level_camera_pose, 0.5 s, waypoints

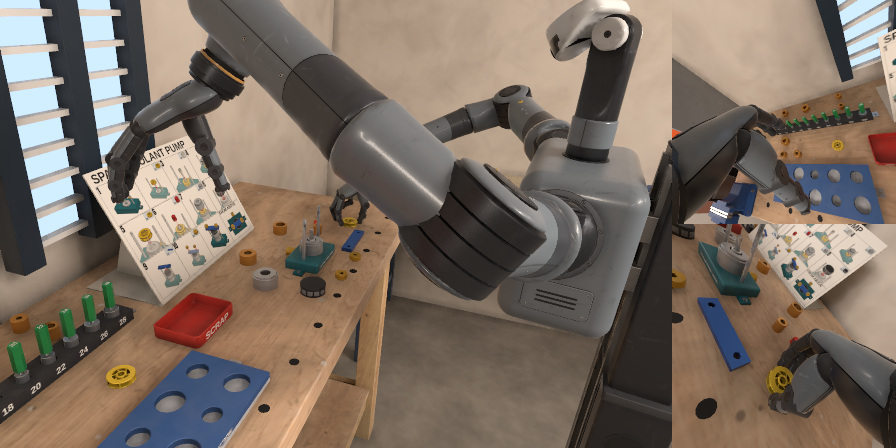R 67 572 1325, 0 100 -1, -98 0 -20, 40, tips 16 18 123, 26 73 125, 6 74 125, -14 42 57. L -196 216 593, 0 100 0, 98 0 20, 96, tips 17 13 122, 29 -106 123, 6 -107 125, -18 -107 121. Base. Camera 588, 2 41 91, 100 -5 0
R517643581500600499402500480040t500500500i500500500m500500500r500500500 L451554398500600500598500520096t500500500i500500500m500500500r500500500 B500500500

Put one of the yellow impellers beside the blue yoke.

R516627580500600499402500480056t500491500i501511500m500510500r500499503 B500500499
